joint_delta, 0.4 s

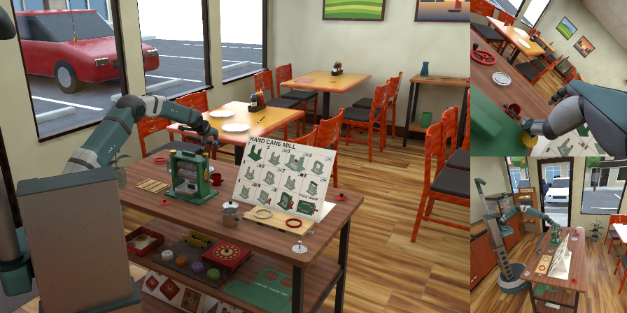R joints 55 48 67 18 1, 510 -614 219, 10 -13 -99, 55 -82 16, 37, tips 43 14 121, 15 89 125, 7 43 74. Torso joints 691. Base. Camera -1182 -4 878, 86 -36 -36, -40 -92 -2

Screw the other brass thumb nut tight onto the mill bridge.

R505492516495503512t467487502i500501500m500500500 B500500499
